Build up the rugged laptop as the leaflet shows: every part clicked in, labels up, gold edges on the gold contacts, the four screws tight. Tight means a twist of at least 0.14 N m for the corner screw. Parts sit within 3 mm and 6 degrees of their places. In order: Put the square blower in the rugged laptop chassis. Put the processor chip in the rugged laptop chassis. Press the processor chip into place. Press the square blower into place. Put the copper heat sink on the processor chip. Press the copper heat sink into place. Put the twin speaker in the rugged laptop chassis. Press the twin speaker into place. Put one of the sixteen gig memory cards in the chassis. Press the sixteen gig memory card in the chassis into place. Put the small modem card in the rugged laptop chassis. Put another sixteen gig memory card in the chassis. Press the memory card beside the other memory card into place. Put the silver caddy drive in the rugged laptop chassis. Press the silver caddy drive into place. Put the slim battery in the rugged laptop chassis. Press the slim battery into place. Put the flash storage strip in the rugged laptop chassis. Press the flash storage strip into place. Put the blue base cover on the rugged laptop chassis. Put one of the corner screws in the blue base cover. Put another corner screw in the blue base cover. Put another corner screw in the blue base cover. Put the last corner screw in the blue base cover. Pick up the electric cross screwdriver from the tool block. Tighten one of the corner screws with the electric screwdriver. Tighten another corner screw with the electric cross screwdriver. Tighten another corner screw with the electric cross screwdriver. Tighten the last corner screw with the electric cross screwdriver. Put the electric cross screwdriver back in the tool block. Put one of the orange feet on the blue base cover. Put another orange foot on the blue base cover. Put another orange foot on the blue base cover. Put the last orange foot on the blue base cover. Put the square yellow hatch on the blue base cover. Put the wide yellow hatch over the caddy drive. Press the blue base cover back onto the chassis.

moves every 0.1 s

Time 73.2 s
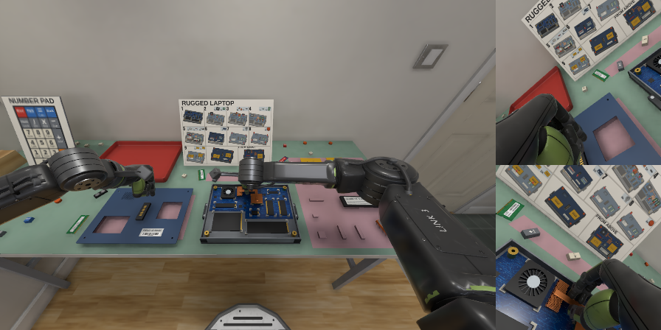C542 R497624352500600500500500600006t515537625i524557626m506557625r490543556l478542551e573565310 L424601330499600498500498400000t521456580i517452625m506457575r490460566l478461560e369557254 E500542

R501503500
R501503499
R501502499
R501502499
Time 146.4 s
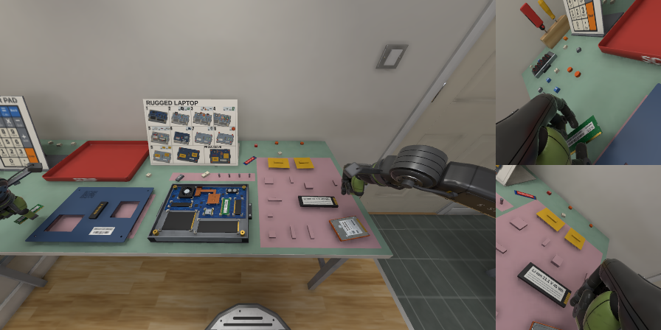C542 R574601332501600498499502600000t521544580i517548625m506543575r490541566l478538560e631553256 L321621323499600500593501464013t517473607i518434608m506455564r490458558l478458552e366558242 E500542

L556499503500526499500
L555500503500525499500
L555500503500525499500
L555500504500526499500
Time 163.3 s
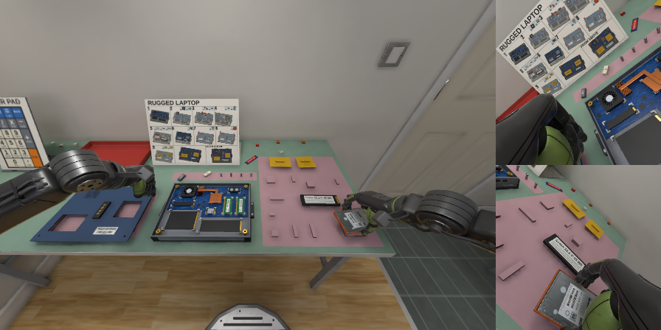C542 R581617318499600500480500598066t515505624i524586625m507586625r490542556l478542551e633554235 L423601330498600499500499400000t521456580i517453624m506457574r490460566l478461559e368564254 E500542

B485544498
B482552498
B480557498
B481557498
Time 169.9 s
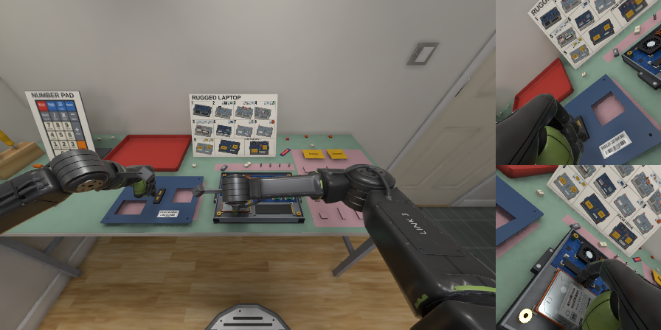C542 R487626339500600500498500600067t515504625i524586625m507586625r490542556l478542551e565571311 L425602331499600499500499400000t521456580i517453624m506457574r490460566l478461559e369564255 E500542

Rt500498500i500502500m500502500
R501499498t500496500i500504500m500504500
R501497499t500495500i500506500m500507500r500499502l500499501
R501493499t500497500i500506500m500507500r501497503l501497503
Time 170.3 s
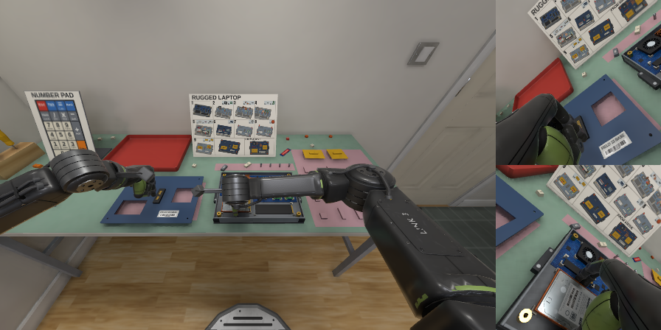C542 R487625339500600500498500600078t515499624i524592626m507592625r490542557l478541551e565571311 L425602331499600499500499400000t521456580i517453624m506457574r490460566l478461559e369564255 E500542

R501488496i500503500m500504500r500498506l500499504
R502485492t500501500m499500500r500499504l500499503
R502488494m500499500r500500503l501500506
Rm500499500r500500502
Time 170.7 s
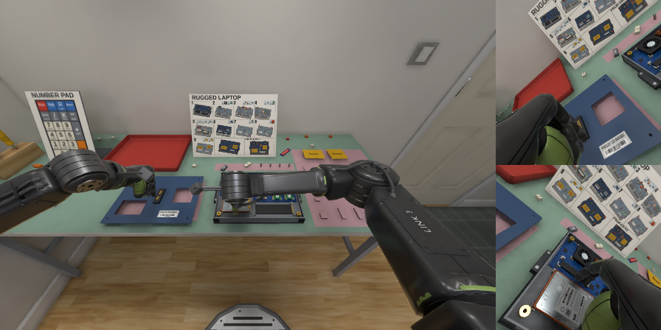C542 R487621337500600500498500600080t515499624i524594626m506594625r490540562l479539557e566568311 L425601331499600499500499400000t521456580i517453624m506457574r490460566l478461559e369564255 E500542

Rr500500502
Rr500500502l500500501
Rr500500502
Rt517510502i500508498m500504500r500500502
Rt544533495i501521493m500515499r500498515l500499506
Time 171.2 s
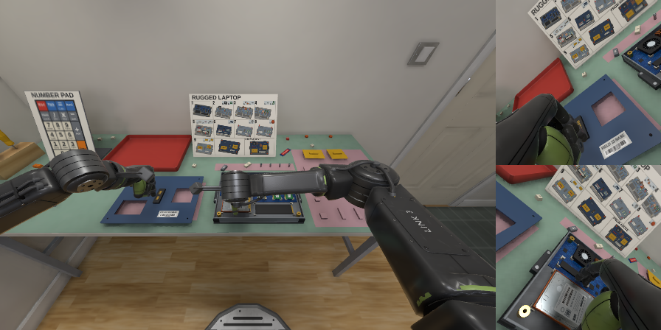C542 R487621337500600500498500600079t519501625i524596625m506595625r490540565l479539559e566568311 L425602331499600499500499400000t521456580i517453624m506457574r490460566l478461559e369564255 E500542

Rt555559479i502539480m499535495r497523548l497507529
Rt537576460i502537476m498550480r493575549l488541544
Rt502572455m498540478r493605513l479576522
Rt483546470m499521484l482570498
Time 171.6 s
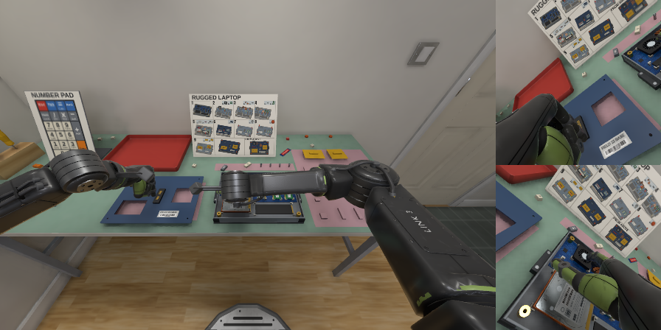C542 R487621337500600500498500600046t577581587i526638602m505646609r484610620l465578605e566568311 L425602331499600499500499400000t521456580i517453624m506457574r490460566l478461559e369564255 E500542

Rt483520489i500504496m500505496r500525486l494538487
Rt490504500i497495506m499492507r500500498l500513490
Rt495489508i491466524m499453522r501475514l502498502
Rt490474512i491432529m500409503r503433510l507462514
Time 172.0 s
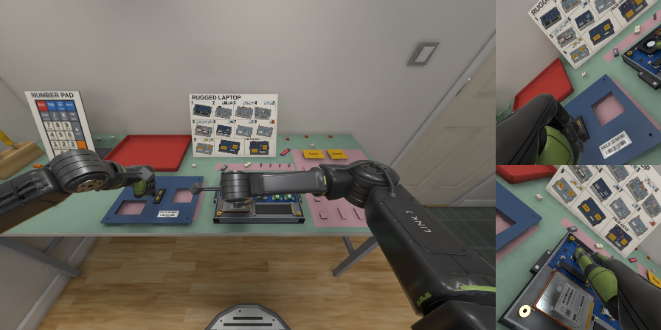C542 R487621337500600500498500600020t557599580i522631609m504635616r483632608l460618590e566568311 L425602331499600499500499400000t521456580i517453624m506457574r490460566l478461559e369564255 E500542

Rt480461508i495419516m502410468r506409477l515427497
Rt469456496i499445503m502444454r506431452l515431468
Rt476468495i501472496m502483469r503472454l504462457
Rt485484495i501491498l505491474
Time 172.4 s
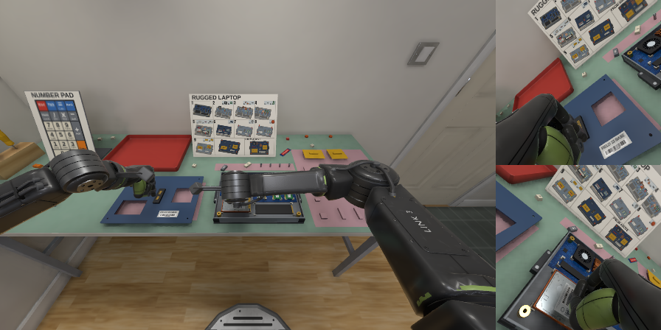C542 R487621337500600500498500600000t529551584i516554626m506544581r490540574l474538569e566568311 L425602331499600499500499400000t521456580i517453624m506457574r490460566l478461559e369564255 E500542

Rt494495498i501495498m500499494r500500492l504500494
R501500499t499498499i500498499m500500495l502501497
R501504499t498498499i500497499
R501510499t499499499i499500500
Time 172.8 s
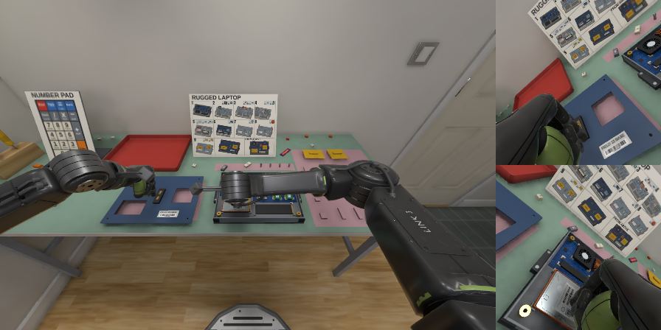C542 R487622337500600500498500600000t523544582i517548624m506544575r490540566l478539560e566569311 L425602331499600499500499400000t521456580i517453624m506457574r490460566l478461559e369564255 E500542

R501513499t499500499i500501500
R501513499t499500499i500501500
R501516498
R501517497i499505502
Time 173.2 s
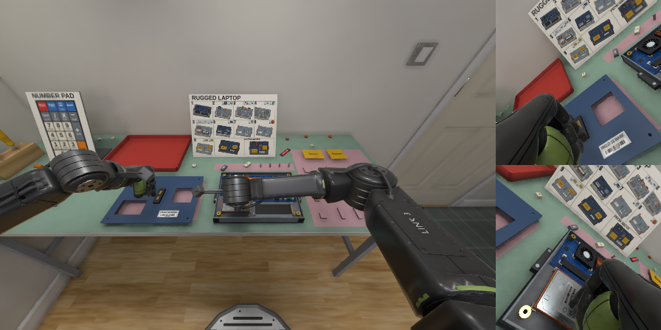C542 R487624338499600502498498600000t521543581i518543623m506544574r490540566l478539560e566570312 L425601331499600500500500400000t521456580i517453624m506457574r490460566l478461559e369564255 E500542

R501517497498500499500i499507503
hold
R501518495i499506502
hold
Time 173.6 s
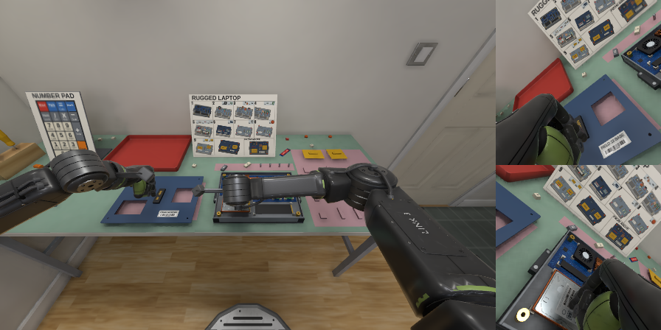C542 R487624339499600502499498600000t521544580i518542622m506544574r490540566l478539560e566570311 L424602331499600499500499400000t521456580i517453624m506457574r490460566l478461559e369564255 E500542

Ri499508503
hold
R500500500500500500500i498509503
R500499497498499499500i498510504
R500497496i498508503
